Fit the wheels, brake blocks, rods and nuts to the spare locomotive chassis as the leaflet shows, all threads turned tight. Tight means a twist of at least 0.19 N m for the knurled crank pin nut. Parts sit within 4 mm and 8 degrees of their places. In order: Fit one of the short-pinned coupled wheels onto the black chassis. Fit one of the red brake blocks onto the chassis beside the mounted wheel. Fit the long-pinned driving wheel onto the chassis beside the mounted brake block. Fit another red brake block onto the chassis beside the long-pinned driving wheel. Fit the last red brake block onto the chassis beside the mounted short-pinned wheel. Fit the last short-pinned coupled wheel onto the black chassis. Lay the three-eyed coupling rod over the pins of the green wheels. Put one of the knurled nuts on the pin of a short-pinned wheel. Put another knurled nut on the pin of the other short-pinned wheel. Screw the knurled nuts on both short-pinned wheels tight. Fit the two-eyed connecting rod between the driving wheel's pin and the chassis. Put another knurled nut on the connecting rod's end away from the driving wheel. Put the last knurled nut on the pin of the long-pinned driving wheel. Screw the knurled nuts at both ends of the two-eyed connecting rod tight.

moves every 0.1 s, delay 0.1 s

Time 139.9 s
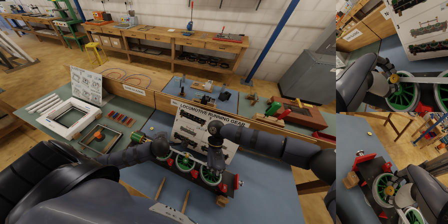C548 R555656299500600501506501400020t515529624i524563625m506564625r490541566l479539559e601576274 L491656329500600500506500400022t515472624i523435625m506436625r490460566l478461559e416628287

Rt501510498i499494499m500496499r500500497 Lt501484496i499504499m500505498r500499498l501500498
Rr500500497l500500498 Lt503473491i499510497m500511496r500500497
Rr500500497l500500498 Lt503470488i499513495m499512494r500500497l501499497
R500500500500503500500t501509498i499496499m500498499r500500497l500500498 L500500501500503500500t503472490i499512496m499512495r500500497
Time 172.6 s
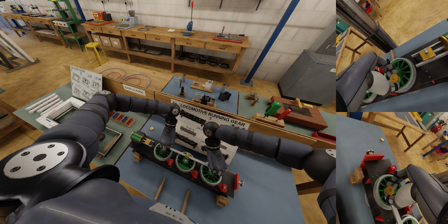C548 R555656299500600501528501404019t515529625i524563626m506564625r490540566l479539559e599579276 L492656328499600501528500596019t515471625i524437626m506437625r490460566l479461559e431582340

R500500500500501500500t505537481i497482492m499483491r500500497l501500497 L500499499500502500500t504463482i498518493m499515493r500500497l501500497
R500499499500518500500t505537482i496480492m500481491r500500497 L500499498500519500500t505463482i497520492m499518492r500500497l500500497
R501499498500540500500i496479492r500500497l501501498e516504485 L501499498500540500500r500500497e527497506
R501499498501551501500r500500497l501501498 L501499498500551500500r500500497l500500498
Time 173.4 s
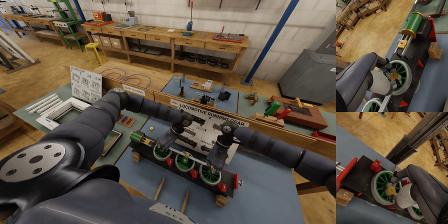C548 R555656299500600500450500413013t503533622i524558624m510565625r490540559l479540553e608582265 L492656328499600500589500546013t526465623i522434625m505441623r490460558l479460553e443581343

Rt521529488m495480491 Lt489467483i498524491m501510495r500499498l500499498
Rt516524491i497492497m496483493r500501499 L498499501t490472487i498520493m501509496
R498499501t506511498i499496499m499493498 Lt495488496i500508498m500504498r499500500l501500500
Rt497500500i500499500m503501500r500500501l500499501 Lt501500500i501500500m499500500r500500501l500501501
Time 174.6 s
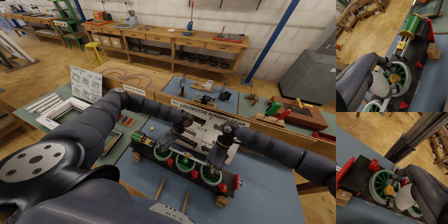C548 R555656299500600501449501414034t512523624i524571625m508571625r491540561l478540555e609582264 L492656328499600500589500545032t518477625i523429626m506429625r491460562l479460556e445581343

R500500500500482500500t502500500m499499500r500500502e491495513 L500500500500482500500t498500500r499500502l500500502e492500499
R500500500500460500500r499501503l501499504 L499500500500460499500r500500502
R499500501500449499500t501500500 L498500501500449499500r500500502e470502496
R498499501500448499500l500500502 L498500501500448500500r500500502l500500501
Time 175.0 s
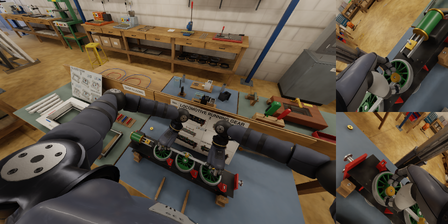C548 R555656299500600501497501400032t514523624i524570625m506570625r490540565l479539559e603580271 L492656328500600500557500582032t515477625i523429626m506429625r490460565l478460558e437582342

R499499500500464499500e485490517 L499500501500464500500r500500501
R500499499500486499500 L500500499500486500500l501501501
Rl501500500
hold
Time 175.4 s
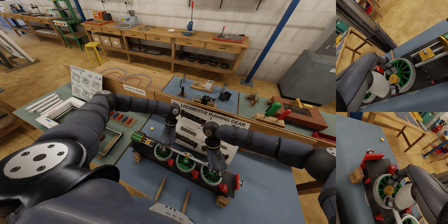C548 R556656299500600501529501404032t515523624i523570625m506570625r490540566l478539560e600578276 L493656328499600500528500596032t515477625i523429626m506430625r490460566l479461560e432582340

Rt500503500i500498500m500498500 Lt500497500i501503500m500502500
Rt500511500i500489500m500489500 Lt500489500i501512500m500511500
Rt501507498i500497499m500497499 Lt500492498i500504499m500503499
Rt500501500i500498500m500499500 L499499500t500499500i500503500m500501500
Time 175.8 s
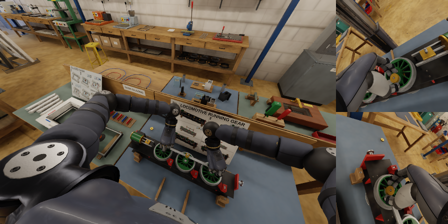C548 R555656299500600501529501404021t515529625i524564626m506565626r490540566l479539560e599578276 L492656328499600500528500596021t515471625i524436626m506436626r490460566l479461560e431582340

Rt501508498i499495499m500494498 Lt501493498i499505499m500503499
Rt502524492i498486496m499486495r500501498l500500498 Lt502477493i498514496m500512496r500500498l500499498
Rt505538483i497480493m499481492r500500497 Lt504464484i497520492m499518492r500500497l500500497
Rt505539480i497480492m499481490l501500497 Lt505460480i496522491m499518491r500500497
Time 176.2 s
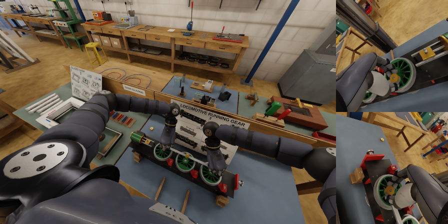C548 R555656299500600501528501404017t515530624i523562625m506563625r490540565l479539558e599578276 L492656328499600500528500596017t515470624i524437626m506438625r490460565l479461559e431582340

R500500499500501500500m499481491r500500497 L500500499500501500500r500500497l501500497
R500500499500518500500t506538481r500500497l501501498 L500499499500518500500t506466485i497520493m500514494r500500497
R500500499500540501500m499480490l500500498 L500499499500540500500t506471488i499518494m501511496r500500497l501499498
R500500499500552501500t508537482r500500497l500500498 L500500499500551500500t504472489m501510496r500500497l500500498e531496506
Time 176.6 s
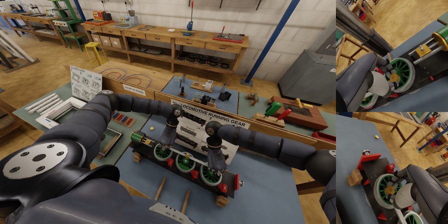C548 R556656299501600501510500400016t513532624i523561625m505564625r490540561l479540556e601578274 L493656328500600500546500589015t516468624i523437626m504439624r490460561l479461555e434582340

R498500499500553501500t509535483i497483493m500480490l500500498 L499500499500552500500t500471488i497519493m501510495l500500498
R498499500500536500500t512533485i498485494m499481491r500501497l500501498 L498499501500535500500t496470487m500510495r500499497l500500498
R497499501501514500500t516532486i498487495l500501498 L498499501500514500500t492471487i496520492l500499498
Rt519530487i498489496l500501498 Lt490473488m501508496
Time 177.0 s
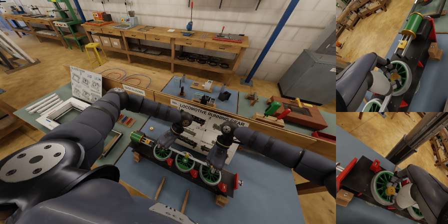C548 R555656299500600500450500413013t504533622i524558624m507565625r490540558l478540553e608583265 L492656329500600500589500546013t524467624i525436626m504441624r490460558l479460553e443581343

Rt520529487i497490496m499481491r500501499 Lt489475489i497519493r499499499l500499499
Rt520529488m499482492l500501499
Rt515524491i497490496m499485493 Lt490478491i497516494m501507497
Rt506511498i498495499m499493498 Lt495490497i498506498m500503499
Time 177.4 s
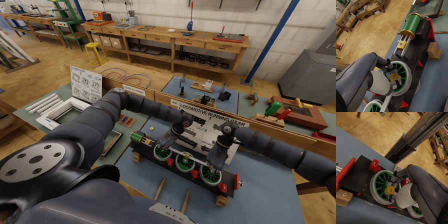C548 R555656299500600501450501413014t507533623i525560625m506564625r490541557l478542551e609583264 L492656328500600500589500545013t524467624i525437626m505441624r490459557l478459551e444581343

R500499500500501500500t499500500i500499500m500501500r500499500l500499500 L499500501t500501500i499499500m499500500r501500500
Rt499498499i500501499m500503500 Lt500501500i499498500m500498500
Rt500497500i500502500m500503500 Lt500503500i499497500m500497500
Rt501497500i500504500m500504500 Lt499503500i499496500m500496500
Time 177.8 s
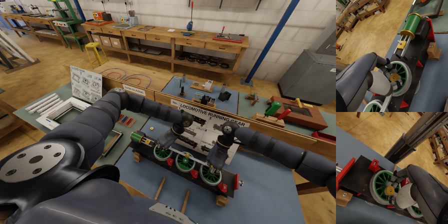C548 R555656299500600501449501414019t506530623i526561625m506566625r490540557l478541551e609583264 L492656328500600500589500545017t525469624i524435626m504439624r491459557l478459551e444581343

Rt504493501i500508500m500506500r500500503l501500501 Lt495508500i500494499m501491500r500501504l500501503
Rt506494501i499508500m500503500r500499504l501499505 Lt493506501i500496500m501490501r499501504
Rt506496501i498505500r500501505 Lt493504500i500498500m502494501l501502504
Rt505498501m500499500r500500505l500499503 Lt495501500m501499501r500500505l500501505
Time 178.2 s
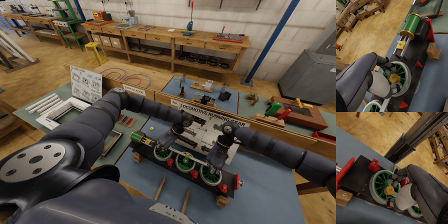C548 R555656299500600501449501414032t512524624i525570625m506571625r490540561l478540555e609583263 L492656328500600500589500545033t518476624i524429626m505429625r490460560l479460555e445581343

R500500500500498500500r500500504l500500502 L500499499500499500500i500501500r500500504
R500500500500481500500e491495513 L500500500500482500500r500499503
R500500500500460500500r500500502l500500502 L500500500500460500500t499500500r500500502l501500502
R498500501500449499500 L498500501500449500500e471502496
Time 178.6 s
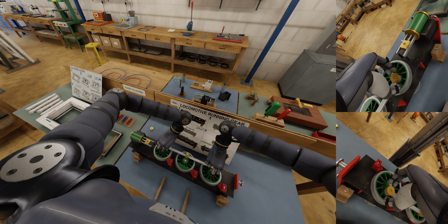C548 R555656299500600501468501405033t514523624i524570625m506570625r490540565l478540557e607582266 L492656328500600500579500562032t516477624i524430626m506430625r490459565l478461559e442581343

R498500501500448499500l500500502 L498500501500448500500
R499499500499465499500l501500501e485492516 L499500500500464500500
R500499499499487499500 L500500498500486499500
R502500498500498500500
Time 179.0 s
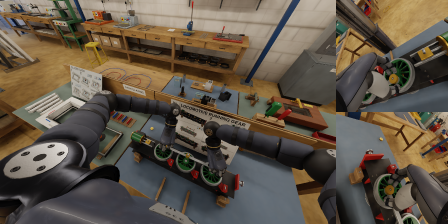C548 R556656299500600500528500404033t514523624i524570625m506570625r490540566l479540559e600579275 L492656328499600500528500596032t515477624i524430626m506430625r490460566l479461560e432583340

hold
hold
Rt501503500i500499501m500497500 L499500501t500498500i500504500m500503500
R498500500t501512500i500491501m500489500 Lt500490500i500512500m500511500
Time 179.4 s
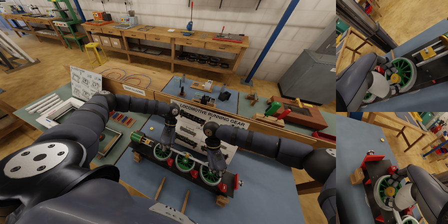C548 R555656299500600500529500404032t514523624i524570625m506570625r490540566l479540559e599578275 L492656328500600500528500596031t515476624i524431626m506430625r490460566l479461560e430582340

R499500500i500489500m500489500 Lt500489500i500507500m500511500
R500500500t501508498i499495498m500496498 Lt500494500i500507499m500505500
Rt502520493i498493497m499491495r500501498l500500498 Lt500496498i499505498m500502498
Rt503529488i498489496m499487493r500500497 Lt501480493i498512496m500509495r500500498l500500498
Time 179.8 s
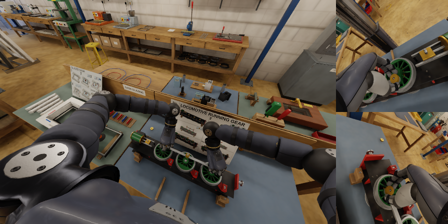C548 R555656299500600500528500404019t515529625i524563625m506564625r490540566l479540559e599578276 L492656328500600500528500596019t515472625i524437626m506437626r490460566l479461560e430582340

R500500500500501500500t503527489l501500497 L500500500500501500500t503467486i497518493m500515492r500500497l500500497
R500499499500518500500t504530487i498487495m500485493r500500497 L500500500500518500500t504462482i496522491m499518491
R501499499500540500500t505533484i497485494m500483491r500500497l501500498 L500500499500540501500t504462481m499518491r500500497l501500497
R501500499500551501500t507536482i497483493m499480490r500500497l500500498e522507476 L501499499500552501500i495521491m500519491r500500497e534495507
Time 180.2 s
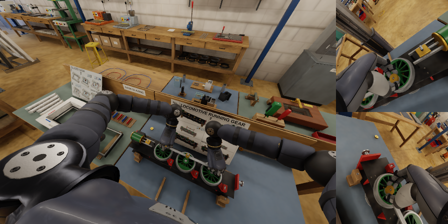C548 R556656299501600500499500400016t511532624i524563625m506564625r491540561l479540555e603581272 L492656328500600500555500584014t519468624i525439625m505439625r490460562l479461556e437583341

R501500499501552501500r500500497l500500498 L501499499500552500500t499464482l501499498
R499499499501536500500t511535482l500500498 L500499500501535500500t494466484m499516492r500500497l500500498
R499499500500514500500t515534482r499501497l500501498 L499499502501514500500t491467485i497522491m497513494l500500498
R498499500t517533484i496487495m502482491 Lt488469486i498521492m498510495r500499497l500500498
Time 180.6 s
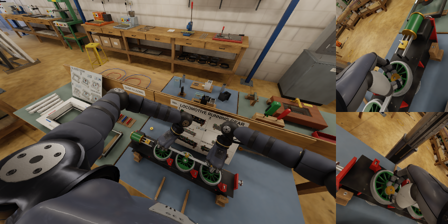C548 R555656299500600501450501414012t505534622i525560624m504563625r491540559l479540553e608582265 L491656328499600500589500546013t527468623i522438626m506443624r491460559l479461554e443581343

R498499500500500500500 L500499502500501500500t486472487i499520492m500508496l500499498
Rt518531485r500501499l500501499 Lt486473488m501508496
Rt516531485i496484494m498484492 Lt486475489i498518493r499499499l500499499
Rt514527489i497486495m497487494 Lt488478491i497514495m501509496
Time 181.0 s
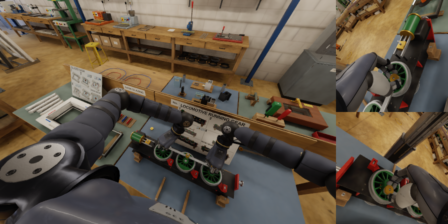C548 R555656299500600500449500414014t509533623i524563625m508562624r490541557l478541551e609583264 L492656328500600500589500545013t523467623i525439625m504441624r490459557l479460552e445581342

Rt506512497i499494498m499495498 Lt495491497i498506498m501504498
R502499499t499500500i501500500m502501500r500499500l500499501 Lt501500500i499499500m500501500r501501500l500501500
Rt500499500i501502500m501503500 Lt501502500i500498500m500499500
Rt501498499i500503500m501503500 Lt500503500i500497500m500497500
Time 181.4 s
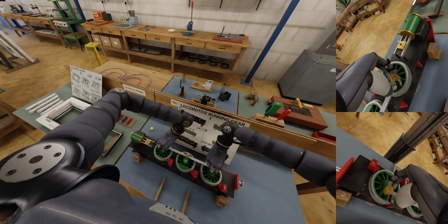C548 R555656299500600500449500414017t508532623i524564625m507563624r490541557l478541552e609583264 L492656328500600500589500545015t525469624i525437626m504440625r491459557l478460552e445581343

Rt501497499i500504500m501504500 Lt499503500i499496500m500496500
Rt504492500i500506500m501507500r500499502l501500502 Lt496507500i499493499m501492500r499500503l501500502
Rt506492501i500503500m499507500r500501505l500500503 Lt494506501i499495500m501491500r499501504l501501505
Rt505495502m498503501r500500505l500499503 L499500500t493504501i500497500m502494501r499499505
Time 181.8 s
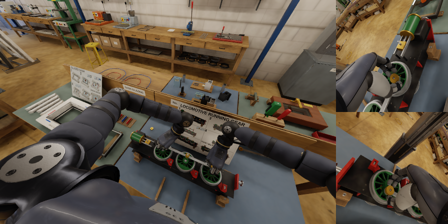C548 R555656299500600500449500414029t510526623i524570625m508569624r490540558l478540553e609582264 L492656328500600500589500545027t522474624i524431625m504433625r491460558l479461553e445581343

Rt503499501r500499504l500500502 Lm501498500r500500505
R500500500500498500500r500499503l500500502 Lt497500500m501500500r500500504l500500502
R500500500500481500500m500499500 Lr500500502l500500502
R499500500500460500500r500500502l500500502e481493524 Lt499500500r500500502
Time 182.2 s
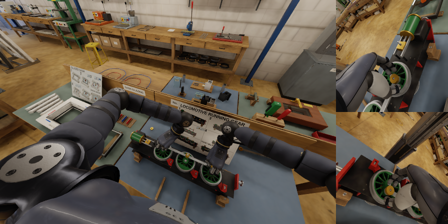C548 R556656299500600500454500411033t514523624i524570625m506571625r490539563l478540556e609582264 L492656328500600500589500545032t516477624i524429626m506429625r490460564l479461557e444581343

R499500500500449499500r500501502l501499503 Ll500500502
R499500501500448499500
R499499500499465500500
R501499499500487500500 L501500499
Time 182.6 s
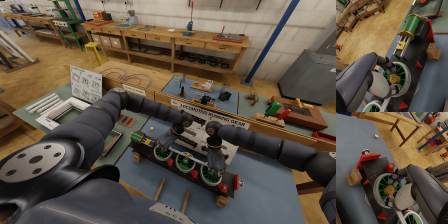C548 R555656299500600500524501403032t514523624i524570625m507571625r490540566l479539559e601580274 L492656328500600500589500545033t516477624i524429626m506429625r490460566l479461559e445581342

hold
hold
Rt500502500i499499500m500497500
Rt500510500i499491500m500489500
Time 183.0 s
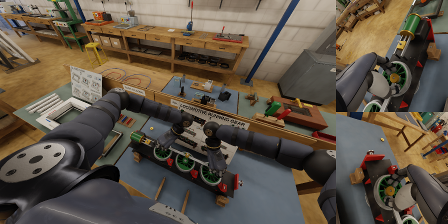C548 R555656299500600501528501404032t515523624i524570625m507570625r490540566l479539559e599579275 L492656328499600500589500545033t516477624i524429626m506429625r490460566l479461559e444581343

Rt500511500i500490500m500489500
Rt500509500i500491500m500494500
Rt501503499i500499500m500496498
Rt502519493i498493497m499489495r500500498l500500498
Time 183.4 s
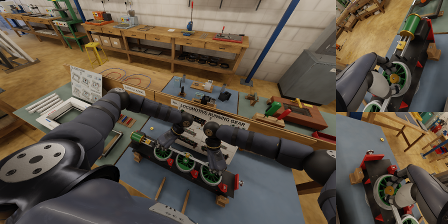C548 R556656299500600501528501404019t514529625i524562626m507564627r490540566l479539559e600579275 L492656328500600500589500545033t516477624i524429626m506429625r490460566l479461559e445581343

R500500500500501500500t504533485i497487494m499483491r500500497
R500500500500518500500t505538482i497484493m499480490l501500497e506500495
R500500499500540500500t506538481i497483493r500500497
R500500499500551500500m497478489r500500497l501501498
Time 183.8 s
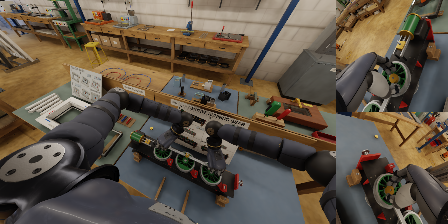C548 R556656299500600501509501400017t511531624i524561624m509564626r490540563l479539557e601579274 L492656328500600500589500545033t516477624i524429626m506429625r490460566l479461559e445581342

R499500499500552501500t511537482r500500497l500500498e523507473 L501499499
R498499500500536501500t514535484i498487495r500500497l500500498
Rt517532485m497478489l500500498 L498500500
Rt520531486i498490496r500501497l500501498
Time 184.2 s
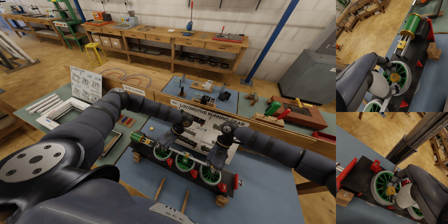C548 R555656299500600500450500413014t504533622i524559624m507564626r491540559l479540554e608582264 L492656328499600500589500545033t516477624i524429626m506429625r490460566l479461559e444581343

R498499502501501500500t520530487m498480490l500501498
R498499501t520529487m500481491
Rt518528488i497486495m501485493r499501499l500501499
R503499498t512524491i497485495m501492497
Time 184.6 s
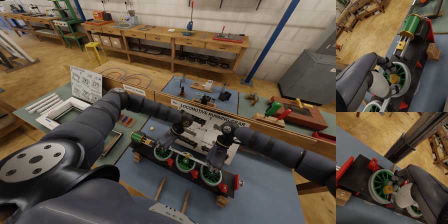C548 R555656299500600501449501414012t512533623i524564625m504556623r490541557l479541552e609582264 L492656328500600500589500545033t516477624i524429626m506429625r490460566l479461559e445581342

Rt504510497i498493498m500498499r500501500 L502499499
Rt498500500i499500500m499503501r501499500l500499501
Rt498498500i500501500m499504501
Rt500497500i500503500m499504500
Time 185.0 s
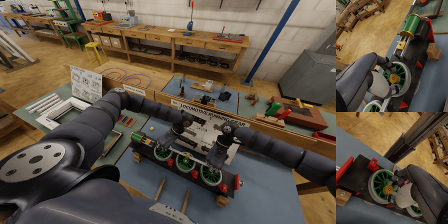C548 R555656299500600501449501414015t510532623i524565625m503558624r491541557l478541552e609582264 L492656328500600500589500545033t516477624i524429626m506429625r490460566l479461559e445581342

Rt501497500i500503500m500505500
Rt503492500i500506500m501509500r500499502l500500502
Rt504492501i500503500m501510501r499501505
Rt504495501m503506501r499500505l501499505 L499500500
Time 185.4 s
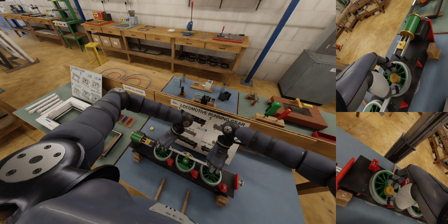C548 R555656299500600501449501414031t512524624i524571625m504569624r491540559l478540554e609582264 L492656328500600500589500545033t516477624i524429626m506429625r490460566l479461559e445581343

Rt502499501r500499504
R500500500500498500500t501501500r500499503l501499504
R500500500500481500500t501501500r500500502l500500502
R500500500500460500500r500500502
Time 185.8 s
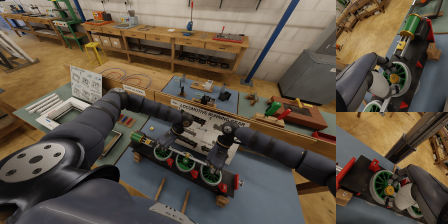C548 R556656299500600501453501412033t514523624i524571625m506571625r490540564l479539558e609582264 L492656328500600500589500545033t516477624i524429626m506429625r490460566l479461559e444581343

R499500500500449499500r500500502l500500501e476492528
R499500501500448499500
R499500501499465499500
R500500499499487499500 L501500499
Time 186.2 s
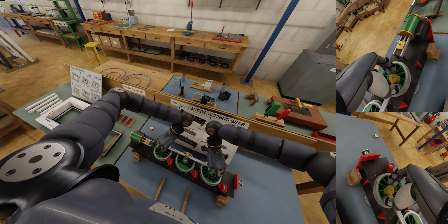C548 R556656299500600501523501403033t515523624i524571625m506571625r490540566l479539560e601579273 L492656328500600500589500545033t516477624i524429626m506429625r490460566l479461559e445581342

R502500499500498500500
hold
hold
Rt500503500i499497500m500498500
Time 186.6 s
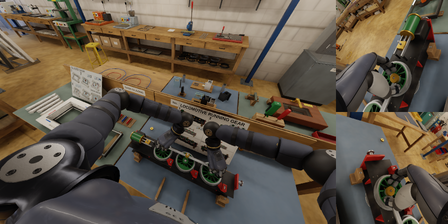C548 R555656299500600500529500404033t515523624i524571625m506571625r490540566l479539560e599579275 L492656328499600500589500545033t516477624i524429626m506429625r490460566l479461559e444581343

Rt500511500i499489500m500490500
Rt500511500i500488500m500489500
Rt500504499i500498499m500499499
Rt502516494i499495497m500495496r500501498l500500498
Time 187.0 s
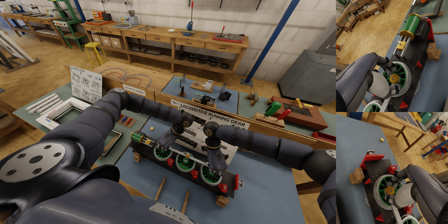C548 R556656299500600500528500404019t515529625i524562626m506564626r490540566l479539560e600579275 L492656328500600500589500545033t516477624i524429626m506429625r490460566l479461559e445581343

Rt504531487i497488495m499488494r500500497
R500500500500501500500t505538481i497483493m499483492r500500497l501500497
R500499499500518500500m499483492r500500497
R500499498500540500500t504532486i498484495m500484494r500500497l501501497e515505485
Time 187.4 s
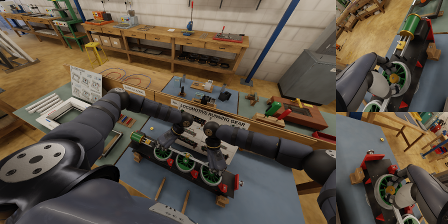C548 R556656299500600500524500403016t515533623i523562624m506565624r490540563l479539557e599579275 L492656328500600500589500545033t516477624i524429626m506429625r490460566l479461559e445581342

R499499498500551501500t503528488i498487496r500500497
R498499499501553501500t507533485i498487495m499481492r500500497l500500498
R496499500501537501500t511536482i498487494m498478489r500501497l500500498
R495499500500515501500t515534483i497489495l500500498
